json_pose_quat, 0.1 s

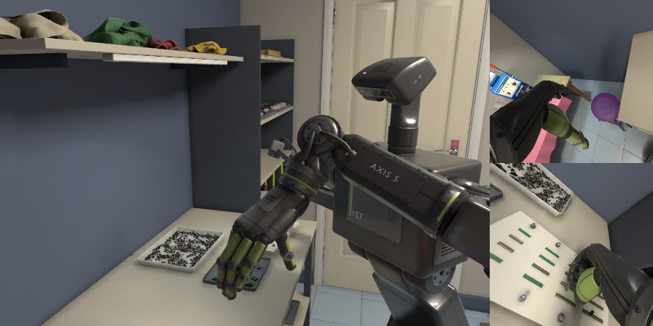R -21 -642 20, 1 0 -100, 61 -79 0, 0, tips 18 39 107, 19 53 108, 7 45 65, -10 41 59, -21 41 53. L 487 134 362, 0 0 -100, -100 0 0, 96, tips 15 12 123, 21 -106 124, 4 -106 125, -13 -107 122, -28 -104 102. Base. Camera 748 575 662, -46 -85 -24, -88 48 -1
{"right": {"position": [-0.021, -0.642, 0.020], "rotation": [0.000, -0.946, -0.325, -0.005], "gripper": 0.000, "thumb": [0.018, 0.039, 0.107], "index": [0.019, 0.053, 0.108], "middle": [0.007, 0.045, 0.065], "ring": [-0.010, 0.041, 0.059], "little": [-0.021, 0.041, 0.053]}, "left": {"position": [0.487, 0.134, 0.362], "rotation": [0.000, -0.707, 0.707, 0.001], "gripper": 0.096, "thumb": [0.015, 0.012, 0.123], "index": [0.021, -0.106, 0.124], "middle": [0.004, -0.106, 0.125], "ring": [-0.013, -0.107, 0.122], "little": [-0.028, -0.104, 0.102]}, "base": [0.000, 0.000, 0.000]}

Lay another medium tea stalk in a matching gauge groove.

{"right": {"position": [-0.022, -0.642, 0.016], "rotation": [0.000, -0.944, -0.330, -0.006], "thumb": [0.018, 0.043, 0.105], "index": [0.019, 0.049, 0.106], "middle": [0.006, 0.045, 0.066], "ring": [-0.010, 0.042, 0.058], "little": [-0.021, 0.040, 0.054]}}
